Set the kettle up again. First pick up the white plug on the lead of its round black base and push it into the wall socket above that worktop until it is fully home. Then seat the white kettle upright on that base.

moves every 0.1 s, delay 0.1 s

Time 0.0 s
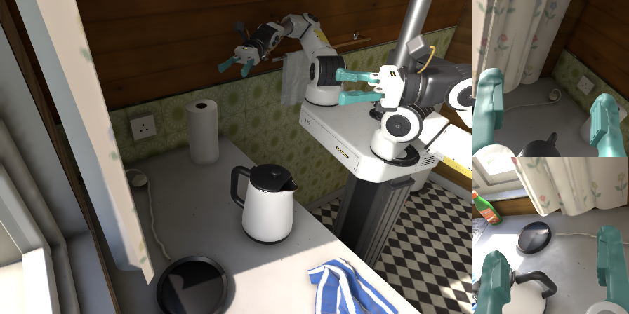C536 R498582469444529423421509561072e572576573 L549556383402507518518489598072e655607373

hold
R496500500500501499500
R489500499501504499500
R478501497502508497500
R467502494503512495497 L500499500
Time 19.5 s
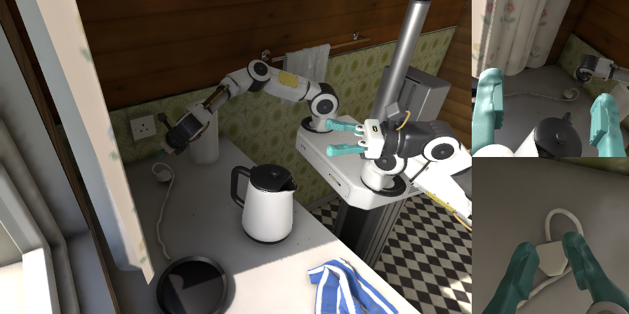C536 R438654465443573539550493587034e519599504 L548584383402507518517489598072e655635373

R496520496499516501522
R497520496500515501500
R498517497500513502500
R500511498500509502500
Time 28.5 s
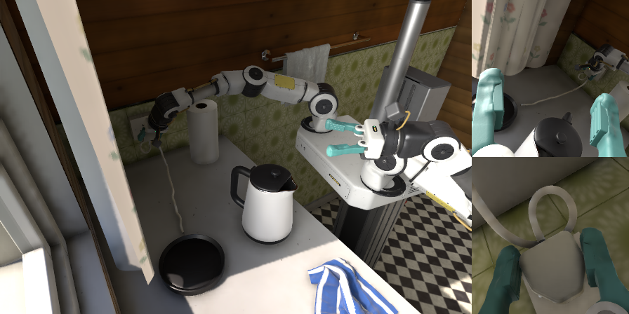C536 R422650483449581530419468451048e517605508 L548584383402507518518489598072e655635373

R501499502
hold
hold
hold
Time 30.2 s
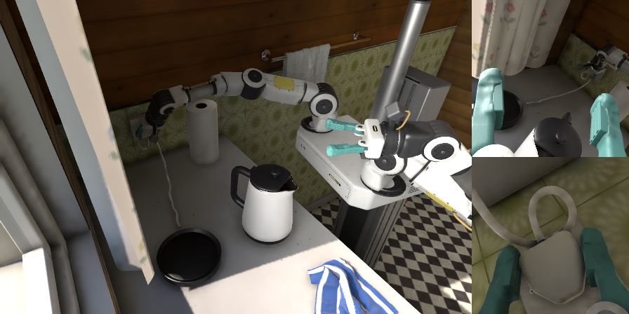C536 R419650488450581531419469450048e516608507 L549583383402507518518489598072e655635373

R503500503
R503497503
R501496503
R500497503
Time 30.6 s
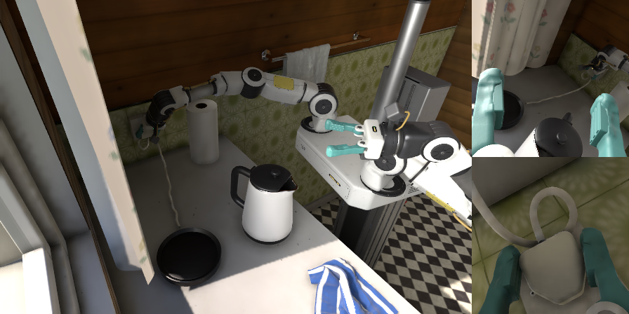C536 R419650488450581530420469449048e516607509 L548584383402507518517489598072e655635373

R500499503
R500499503
hold
hold
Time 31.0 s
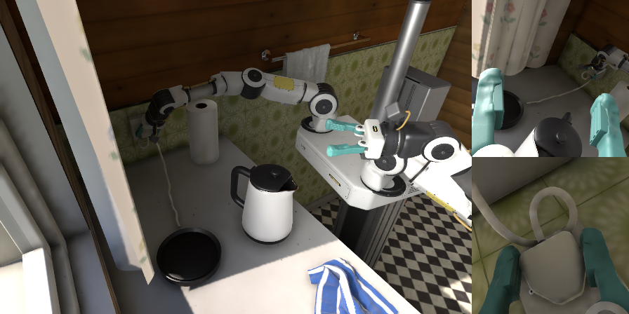C536 R419650489450581530419469450048e516608508 L548584383402507518518489598072e655635373

hold
hold
R499499505
R497499508
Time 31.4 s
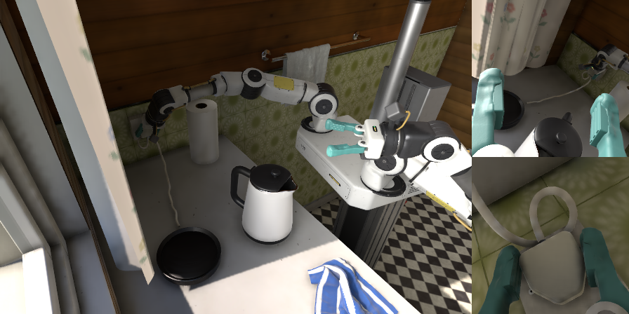C536 R419650489450581530419469450048e516608508 L548584383402507518518489598072e655635373

R496499510
R495499511
R494499512
R493499513
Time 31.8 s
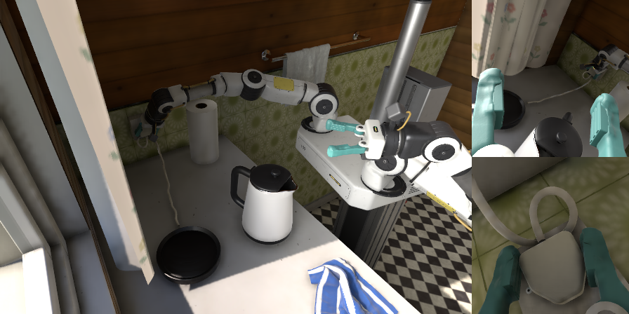C536 R418650491450581530419469450048e516609507 L549584382402507518517489598072e655635373

R492499514
R492499515
hold
L499499503
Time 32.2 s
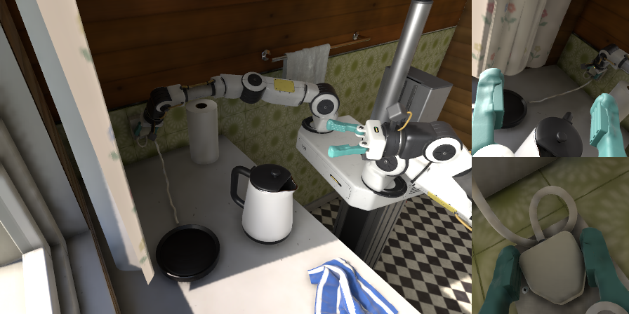C536 R417650492451582530419469450048e515611505 L549584382402507518518489598072e655635373

hold
hold
hold
R496499509500500501500
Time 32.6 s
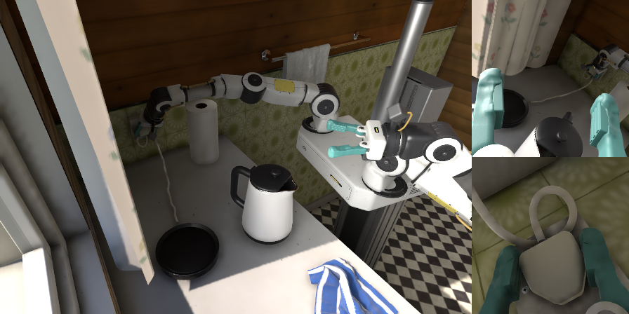C536 R417650492451582530419469450048e515611505 L549584382402507518518489598072e655634373

R498499506
R499499504500500500500
R501499502500500500518
R501499502 L501499502
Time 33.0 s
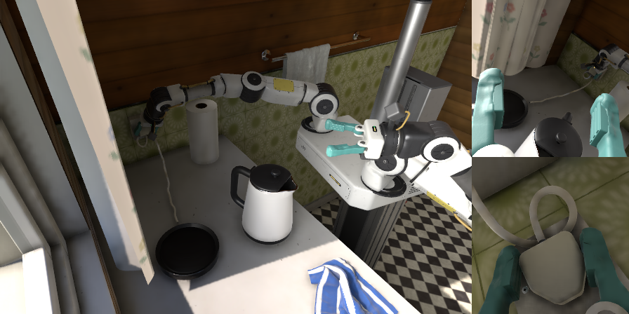C536 R417650492451582530419470450048e515610506 L548584383402507519518489598072e655635373

hold
hold
hold
R502500499 L502499500
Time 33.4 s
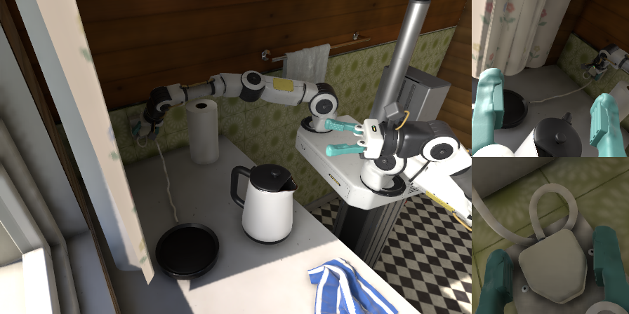C536 R417650493451582530419470450066e515610506 L548584383402507518518489598072e655635373

R502499499 L501499500
R505497495
R510495489499500500500
R518493481498500500500
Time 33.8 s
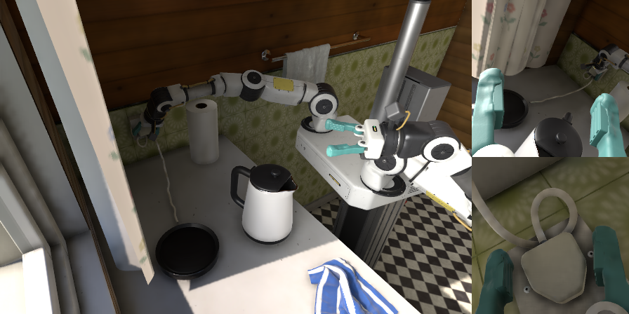C536 R418650491451582530419469450066e516609507 L548584383402507518517489598072e655635373

R525490475497501499496
R531488474492504498500
R535488476487507498493
R537488479483508497500
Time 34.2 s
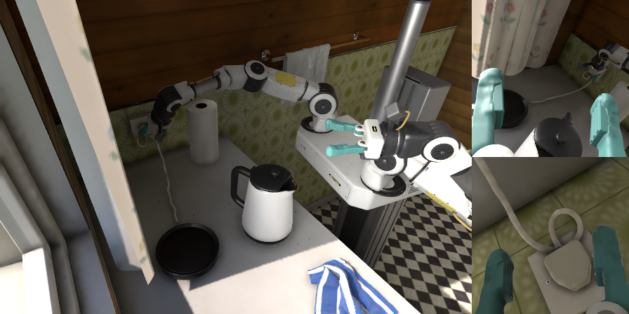C536 R428646481452584525417467455063e518602511 L548584383402507518518489598072e655635373

R537488481482508497496
R536488482481509496500
R535488482481509496497
R536489482481509496500
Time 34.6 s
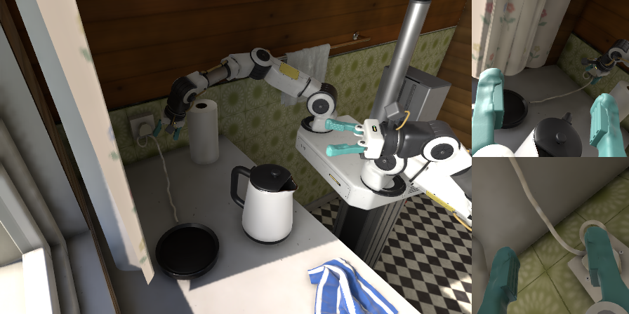C536 R442642473458590509412461474052e522594520 L548584383402507518518489598072e655635373

R536489483482508497497e511492523
R537489483482508497500
R537489483481509496500
R538491483481509496500
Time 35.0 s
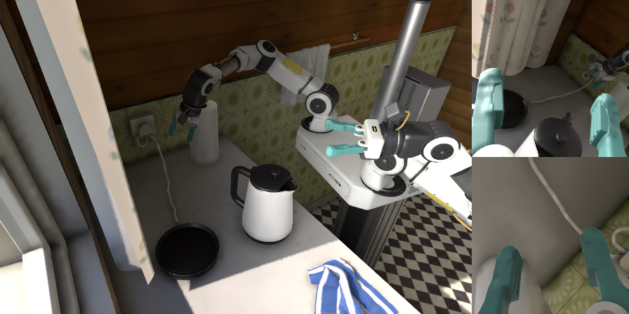C536 R456637466461592492408460494049e527590529 L548584383402507518518489598072e655635373

R539492483481509496497
R541492483482508497500
R542492483481508497500
R543494484481509497500 L502499501
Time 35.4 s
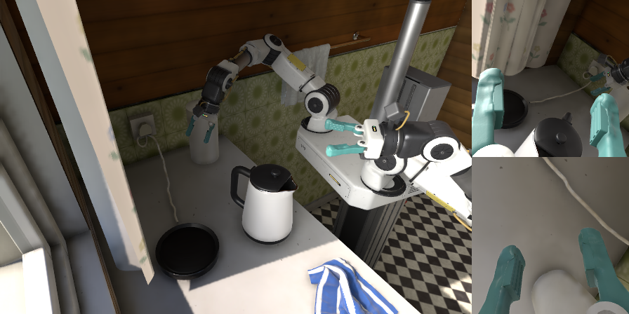C536 R472635459463589474407465514046e533587538 L548584383402507518518489598072e655635373

R543495485481509496500
R544495485482508496500
R545496485482508497500
R545496485482508497500
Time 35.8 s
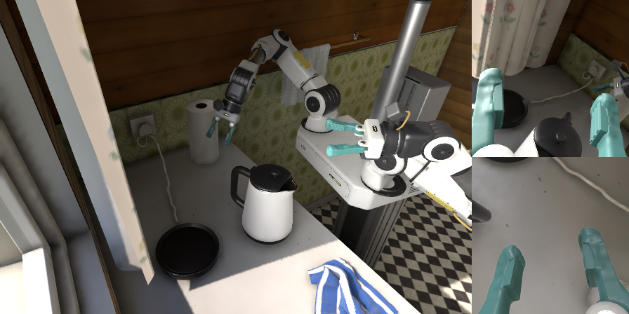C536 R489633453462582457409475533046e540585546 L548584383402507518518489598072e655635373

R544498485481508497500
R537505483481508497500
R528514481482508497500
R515524480484507497500
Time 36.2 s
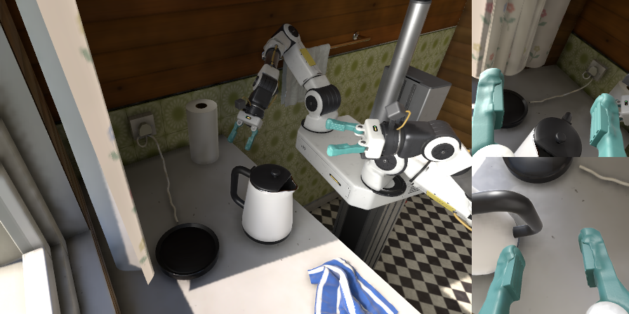C536 R505634446458570443413488549046e548581549 L549583383402507518518489598072e655635373

R504531481487505497500e481501484
R499527485490503498500e470517492
R496519491494502499500e473522499
R497509497e486514500
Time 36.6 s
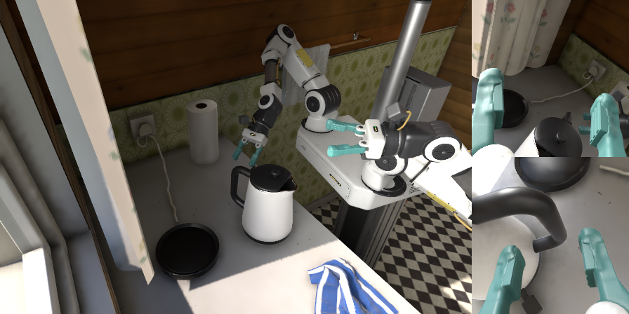C536 R507645439456562435417499555046e543580544 L548584383402507518517489598072e655635373

R500503499499501500500e495506500
R501499500e499501500
hold
R500499501
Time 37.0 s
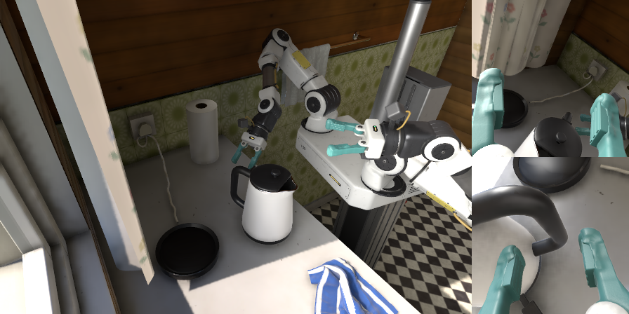C536 R507646438456561435417500556046e540583544 L549583383402507518518489598072e655635373

hold
hold
R499499501
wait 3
R497504496
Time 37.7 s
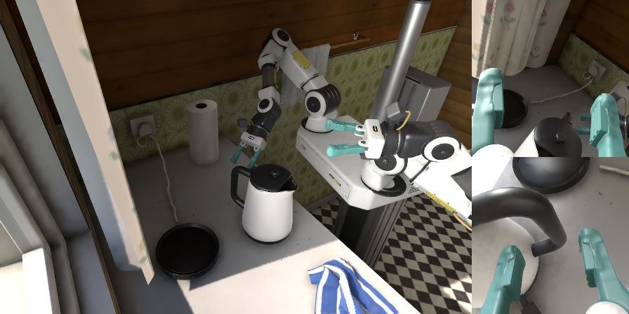C536 R506646438456561435417500556046e540583544 L548584383402507518518489598072e655635373

R494510491
R490515485
R487518482
R487518481500499500500
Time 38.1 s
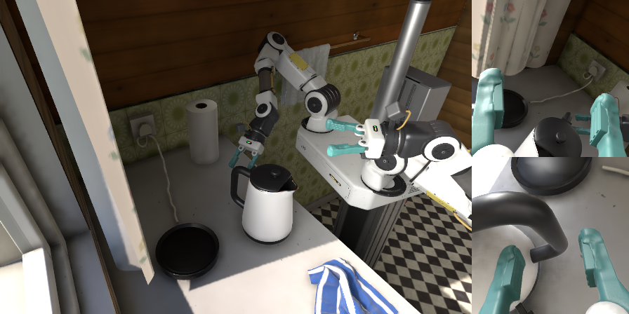C536 R504650435456561435417500556046e535587540 L549583383402507518517489598072e655635373

R489516483
R491513486
R493510490
R496505494
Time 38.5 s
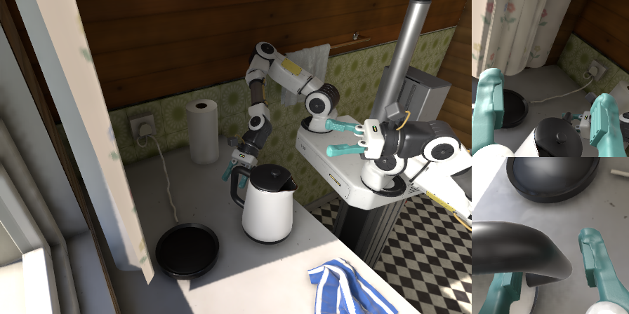C536 R499657428456562434417500555046e526594533 L548584383402507518517489598072e655635373

hold
R501499501
R501499502500500500460
R501499501500500500460
